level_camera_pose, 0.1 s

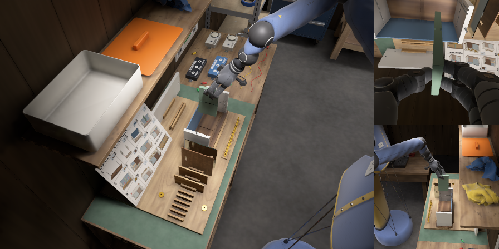R 99 920 897, -48 87 15, -36 -3 -93, 8, tips 0 -16 176, 15 14 178, -15 14 178. Base. Camera 1332, -1 79 61, 100 1 0
R525730474452587515464497407008t500500500i500500500m500500500 B500500500

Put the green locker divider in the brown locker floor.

R528736485452586515464496407000t500525487i500480490m500480491
